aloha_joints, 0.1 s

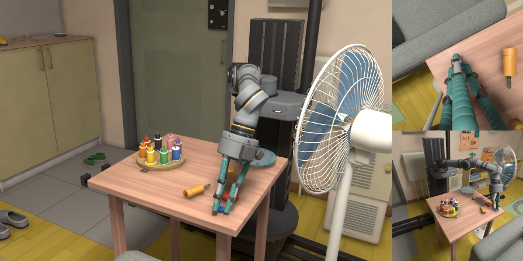R joints 14 -39 73 27 -37 73 -6, 801 155 22, 39 -9 -91, 24 -95 20, 24. Torso joints 628. Base. Camera 1534 492 550, -81 -46 -36, -49 87 0
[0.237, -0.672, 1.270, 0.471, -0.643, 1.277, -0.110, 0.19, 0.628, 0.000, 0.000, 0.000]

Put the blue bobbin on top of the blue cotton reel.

[0.247, -0.682, 1.258, 0.479, -0.644, 1.282, -0.114, 0.16, 0.628, 0.000, 0.000, 0.000]
